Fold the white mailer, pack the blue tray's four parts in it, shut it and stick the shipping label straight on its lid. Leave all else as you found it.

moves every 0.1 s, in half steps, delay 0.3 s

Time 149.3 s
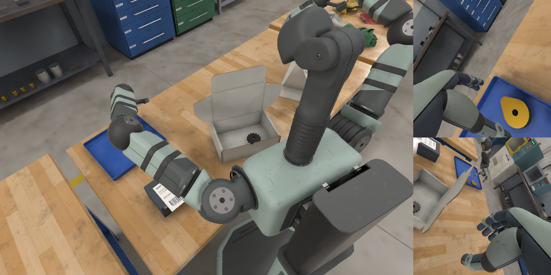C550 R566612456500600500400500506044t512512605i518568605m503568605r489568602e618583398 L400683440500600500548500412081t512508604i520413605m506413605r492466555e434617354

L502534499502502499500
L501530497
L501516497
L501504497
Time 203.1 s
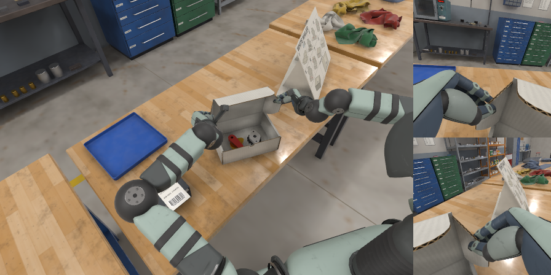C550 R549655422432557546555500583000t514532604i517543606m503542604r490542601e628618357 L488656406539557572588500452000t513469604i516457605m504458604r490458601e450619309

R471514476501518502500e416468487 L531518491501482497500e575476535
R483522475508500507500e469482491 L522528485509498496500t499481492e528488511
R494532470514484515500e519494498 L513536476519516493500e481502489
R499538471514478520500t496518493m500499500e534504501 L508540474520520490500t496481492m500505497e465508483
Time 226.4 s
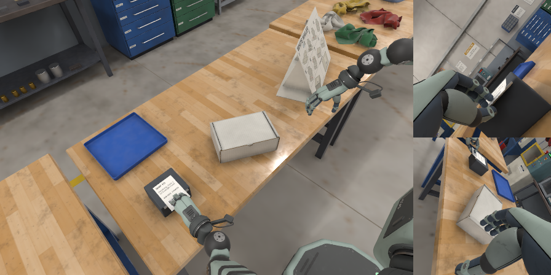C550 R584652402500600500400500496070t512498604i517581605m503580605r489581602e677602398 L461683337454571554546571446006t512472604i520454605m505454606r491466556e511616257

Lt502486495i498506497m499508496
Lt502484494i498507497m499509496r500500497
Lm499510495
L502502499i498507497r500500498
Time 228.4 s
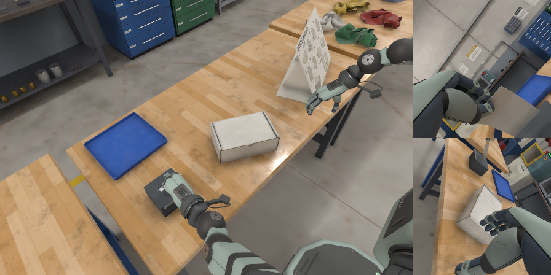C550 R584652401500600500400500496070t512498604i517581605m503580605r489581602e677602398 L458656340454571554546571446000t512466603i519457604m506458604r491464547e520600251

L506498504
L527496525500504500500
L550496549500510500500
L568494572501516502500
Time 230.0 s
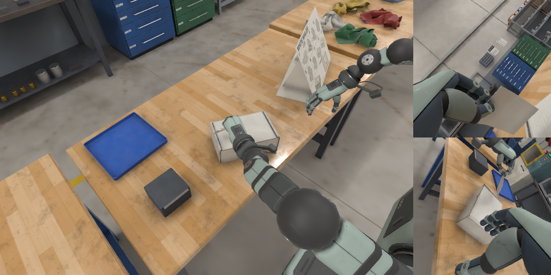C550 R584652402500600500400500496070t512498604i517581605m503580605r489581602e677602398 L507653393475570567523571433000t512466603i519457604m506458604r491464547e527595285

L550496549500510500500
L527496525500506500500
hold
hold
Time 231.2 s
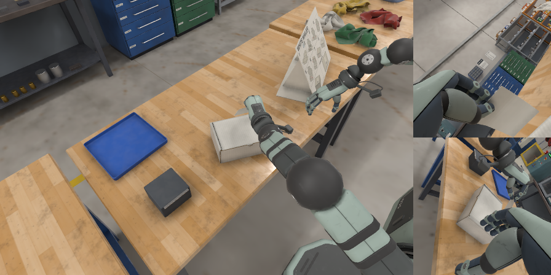C550 R584652402500600500400500496070t512498604i517581605m503580605r489581602e677602398 L525653412484571569513571431000t513466603i520457605m506458604r491464547e535598302

R475508512500504500500t500504500i500494500m500496500r500497500 L499520498501502497500
R446520526500506500500t500507500i500491500m500493500r500493500 L496542497502504495500
R426526536500508500500t500510500i500489500m500490500r500490500 L494546496500504496500
R420528541500510500500t500511500i500489500m500489500r500489500 L495538494
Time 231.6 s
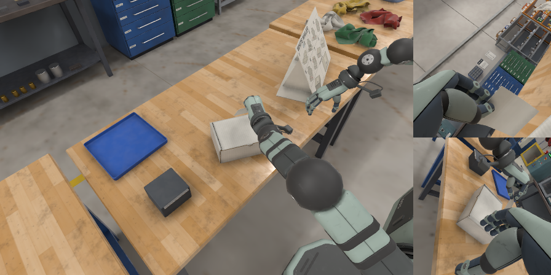C550 R584652402500600500400500496070t512498604i517581605m503580605r489581602e677602398 L524653412484570569513571431000t513466603i520457605m506458604r491464547e535598301

R422528540503510501500t500511500i500494500m500490500r500490500 L503530488
R423528539503510501500t500504500i500495500m500495500r500495500 L507530483t502485494m499506497
R422526540501510502500t500503500i500497500m500496500r500496500 L506528480t502485494i498507497m499507497
R421526538500508500500t500500499i500499500m500499500 L504526476e485518496
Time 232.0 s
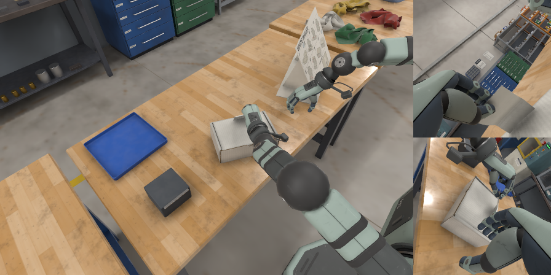C550 R567659411501600500400501503046t513509605i517568605m503569605r489569602e662599401 L524663411487571569514570430000t512468604i519458605m506458604r491464547e532603304

R432524533500508500500t500507499i500497500m500498500 L504526476e485518496
R442518523501506502500t500501500i500499500 L505526478
R440514505503504501500t500504500i500498500 L507528479
R432510488t500499500i500500501 L507530481
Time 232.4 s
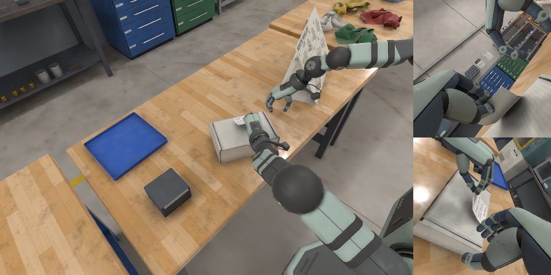C550 R549665420501600499400501510038t513514604i517565605m503564605r489564602e642601401 L525669407487571569514571430000t512467604i519459604m506459604r491464547e530606303

R422510480t500499500 L504532485
R422512480 L501530488
R434522483 L500518491
R450530484501500502500
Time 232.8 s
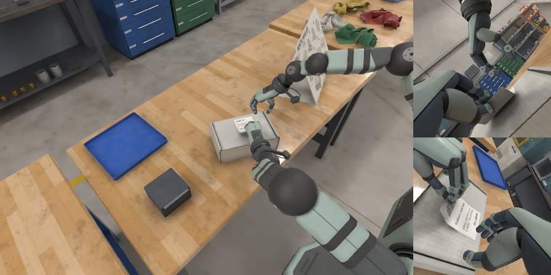C550 R535668421501600500401501512034t513516604i517563605m503563605r489564602e627604399 L526676403487571569514571430000t512467604i519459604m506459604r491464547e528609304

R475536490 L501502497500500500500
R494536496
R502530499
R504522500 Li499505498m498508496
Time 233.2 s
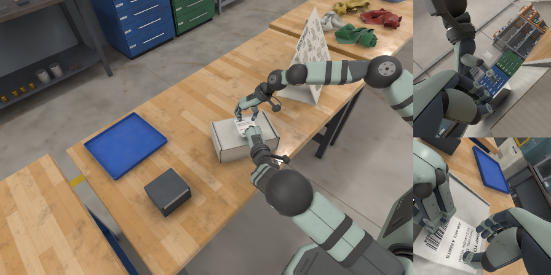C550 R521674417500600500401500512035t513515604i517563606m503563605r489564602e612610394 L526679402488571570514571431000t512468604i519459604m506458605r491464547e528611305

R504514498
Rm500501500
Ri500501499
hold
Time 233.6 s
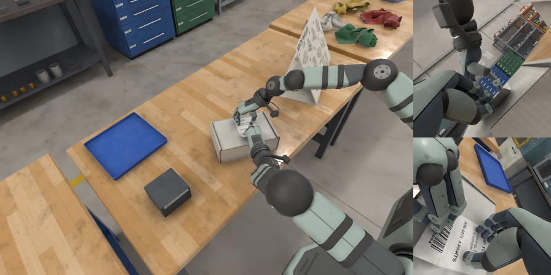C550 R520679417499600500401499512035t513515604i517563606m503563605r489564602e611613395 L526679402488570570514571431000t512467604i519458605m504458605r491464547e528612305

Lt501488496i499504498m501506496
R504514500 L499496498t500496499i500501500m501502499
R504518500i501501501 L499494498t500501500i500499500m500499500
Rt500500501i501502501m501502502 L500490496
Rt500500501 L501488493t500501500i500499500m499499500
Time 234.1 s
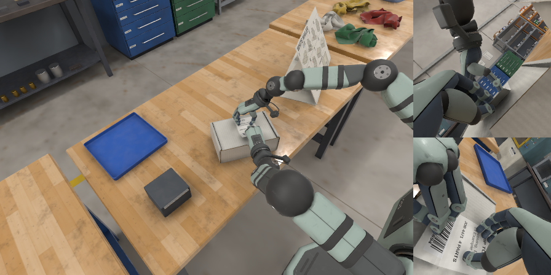C550 R520679417499600500401499512035t513515604i517563605m503563604r489564602e611613395 L526679402488570570513571431000t512468604i519458605m503458605r491464547e528612305

R505518497 L502486490i500499500m499499500
L503482483t500503499i500497500m499497500
L506480475t500506499i500492500m500492500r500501502
Rt497501500i499502501m499504502 L506478471t500506499i501492500m501492500r500501504
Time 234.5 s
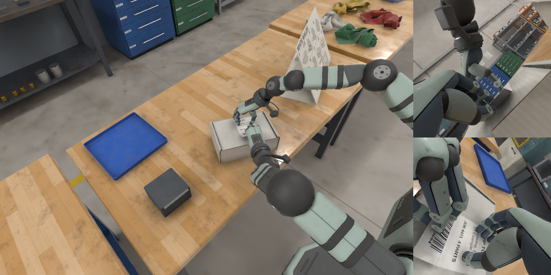C550 R520679417499600500401499512035t513515604i518563605m504562605r489564602e611613395 L526678402488571570514571431000t512469604i519457605m503457605r491464547e528611305

L509476467t500505499r500501504
Rt495502500m499505502 L511474463i501496500m502497500r500501505
Rt495502499i499503500 L512474461t501500499i500498501r500501504
Rm499505501 L507480463t501498501r500501504
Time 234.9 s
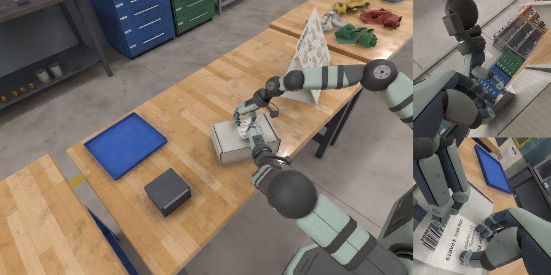C550 R520679416499600500401499512036t516514605i519564605m504562605r489564602e611613395 L527676398487571569514571431012t512476605i519451605m503451605r491465549e528608302

Ri499502500 L504492480t501496501m501499501
hold
Rt499500500 Lt500497500
hold
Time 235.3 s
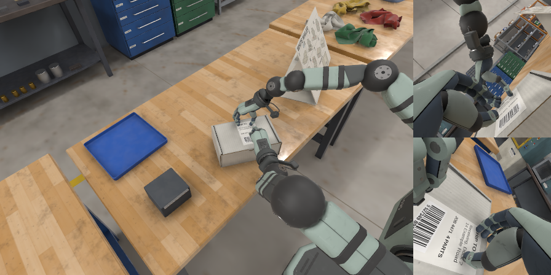C550 R520679416498600500401498512036t512515604i518564606m503563605r489564602e611614395 L529671390487570570514571431018t512478604i520447605m504448605r491466554e527603296

hold
Rm499505502
Rt500500501 L499500503
L500500504
L500502504
Rt501500500i500501500m500505502
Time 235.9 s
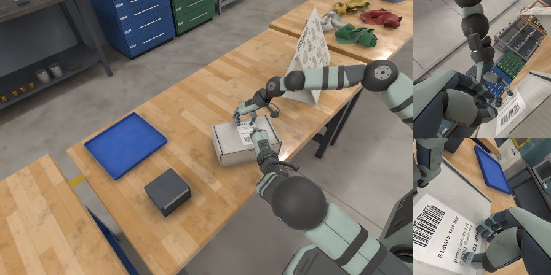C550 R520679416498600500401498512036t511515604i518564605m503563605r489564602e611614395 L529671389488571570514571431014t513474605i520447606m505447606r491466556e527602296

L501500502
hold
Rm500504502 L494492501t500502500i500498500m500498500
Ri500500499 L472472498t500506500i500494500m500494500
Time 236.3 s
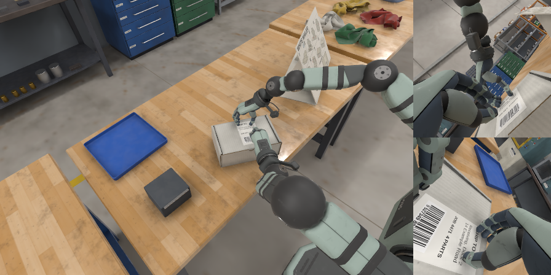C550 R520679417499600500401499512037t512515605i517565606m503564605r489564602e611614395 L529671390488571570514571431014t513474605i520447606m505447606r491466556e527602296

R507518501 L449456496t500509500i500491500m500491500
R507512501i500499500m499503502 L429452495t500511500i500489500m500489500
R505506502 L421452487497500499500t500512500i500489500m500489500
R505496502 L426454467490498498500t500512500i500489500m500489500
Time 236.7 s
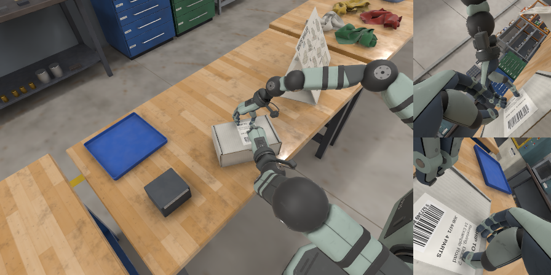C550 R520679417498600500401498512037t513515605i517565605m504564605r489564602e611614395 L525667390488570570514571431021t513477605i520444606m505444606r491466556e527601294

R507486501 L443460441483498497500t500512500i500489500m500489500
R506478499 L473470417476496496500t500512500i500488500m500489500
R507476488500502500500m500498499e502494499 L494480401471494494500t500512500i500488500m500488500
R509480464500504500500m501497498e509488500 L502484394468496493500t500512499i500490499m500488499
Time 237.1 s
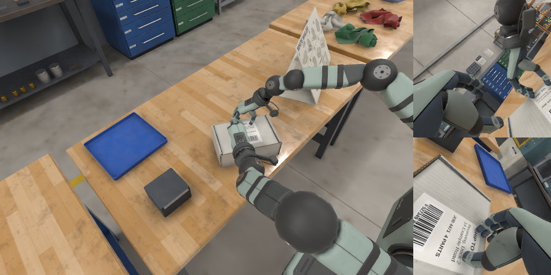C550 R520678417500600500401500512037t513515605i517564605m503566607r489564602e611613395 L508657384488574566515567427048t512491605i520430606m505430606r491466556e527595284

R511490448500504500500 L501486397467496491500t500510498i500490498m500489499
R510504451500504500500 L500488398467494491500
R509514464 L499490407470494492500
R507514481 L501492433478498495500i500499500
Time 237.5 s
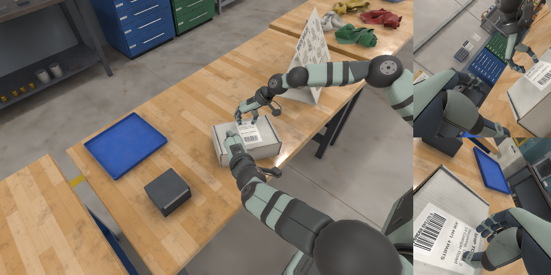C550 R522674412500600500401500514036t513515605i517564605m503565606r489564602e613610395 L506653362490587548520549415077t512506604i520416605m505416605r491466556e534583267

R502512495 L500496453485498496500
R502512499 L500500462487498495500e549474536
R502512499 L501496462486498498500e574464580
R504510500 L503490452484498499500e574474580
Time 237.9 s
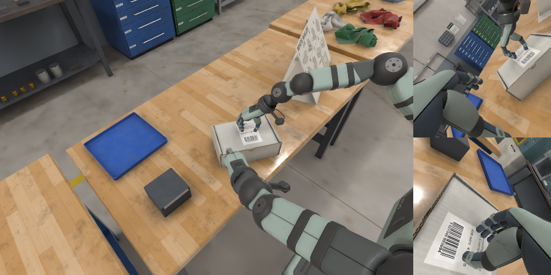C550 R523676406500600500401500515036t513515605i517564605m504564605r489564602e615608395 L506652344494595530525530408081t512510603i520410604m505411605r491466556e544577256

R504510500 L504490425475498494500e569484573
R503510496 L500488409472496493500e556492562
L499488416475496494500e537498540
R504504498 L499494438480498494500e518502523
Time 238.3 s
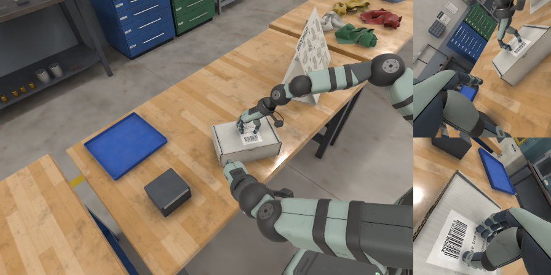C550 R523679406500600500401500515036t513515605i517564605m504564605r489564602e614609395 L506651333496598518528518406081t512510603i520411604m505411605r491466556e558571266

R502494499i501500500 L499498470e503502512
R503484496m499499501
R504476489
R506474480
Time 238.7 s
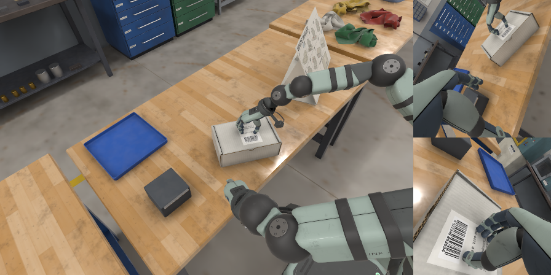C550 R523679406500600500401500515036t513515605i517564605m504564605r489564602e614610396 L505649316500600501530501405081t512510603i520411604m505411605r491466556e568569276

R509480467
R510492462m501500499
R509508467
R506518475
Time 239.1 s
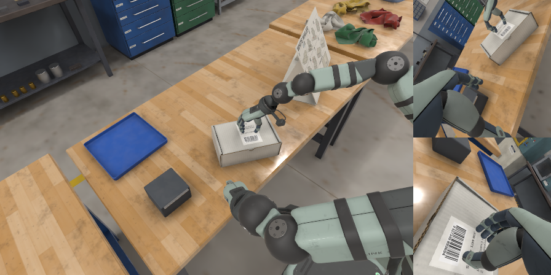C550 R523675403500600500401500515035t513515605i518564605m503563606r489564602e615607394 L505649316500600500530500405081t512510603i520411604m505411605r491466556e568569276

R503522488
R502520495
R504518498
R502512499
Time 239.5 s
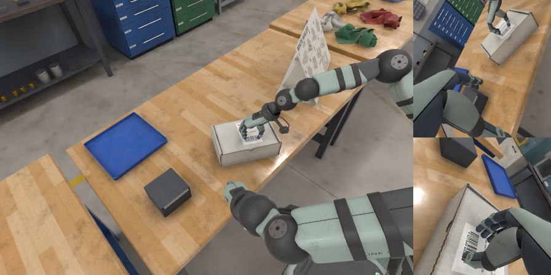C550 R525677396500600500401500515035t513515605i518564605m504563605r489564602e616605394 L505649316500600500530500405081t512510603i520411604m505411605r491466556e568569276

hold
Ri499501500
R503506501m500501501
hold
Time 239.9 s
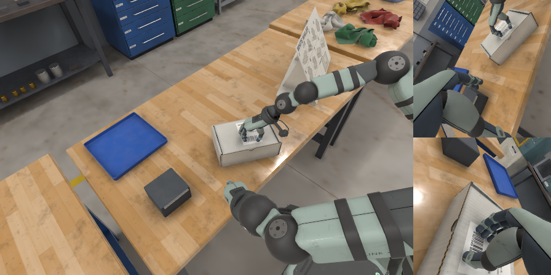C550 R525679396499600500401499515035t513515605i518563605m504563605r489564602e615607394 L505649316500600501530501405081t512510603i520411604m505411605r491466556e568569276

Rm499502501
Ri500501501
hold
hold
Rm500502501 L501498497
Ri500502500
Rm500503501
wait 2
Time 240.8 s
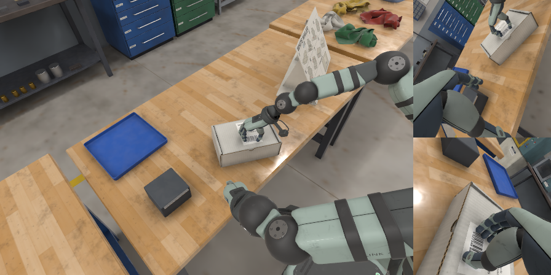C550 R524679396499600500401499515035t512515605i517563606m503563605r489564602e615607395 L505649316500600500530501405081t512510603i520411604m505411605r491466556e568569276

hold
Ri500502500
Rm501503501
hold
hold
hold
L502500499
hold
Rm500504502
hold
hold
hold
Ri500499500
hold
hold
Rm499505502
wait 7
Rm500506501
hold
hold
hold
hold
hold
R504472500t500498500i500501500m500507502r500501500
R512440501t500495500i500505500m500511501r500505500
R543430506t500492500i500508500r500508500e546468507
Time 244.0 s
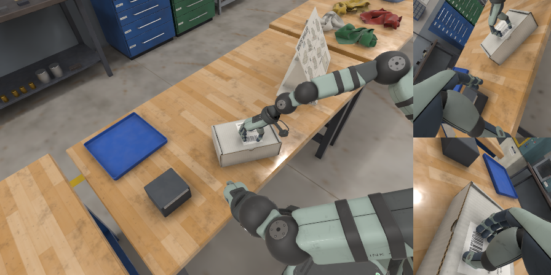C550 R525679396499600500401499515036t512515605i518564605m503564605r489564602e615607395 L505649316500600501530501405081t512510603i520411604m505411605r491466556e568569276

R579440513500502500500t500489500i500510500m500506499r500511500
R601452520t500488500i500511500m500506499r500511500
R609460523500502500500t500488500i500511500m500508499r500511500
R611464522499504498500t500489500i500511500m500510500r500510500
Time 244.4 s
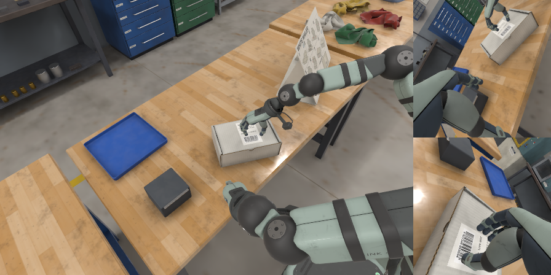C550 R528670397500600500401500515047t512511605i518568605m503573606r489568602e621602394 L505649316500600500530500405081t512510603i520411604m505411605r491466556e568569276

R607466519497504499500t500489499i500510499m500511500r500508500
R609464518i500507499r500507500
R610464520499502498500r500506500
R610464520499504498500e601522498
